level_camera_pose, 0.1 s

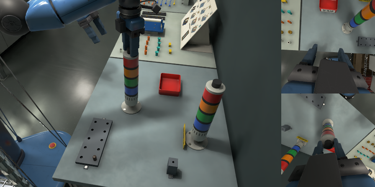R -26 388 630, 0 100 0, -55 0 84, 37. L -167 440 818, 46 88 -12, -26 0 -97, 68. Base. Camera 1503, 2 69 72, 100 -2 0
R493597407500600500445500584037 L458610455546588488474500403068 B500500500

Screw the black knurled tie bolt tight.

R493597407500600500444500583037
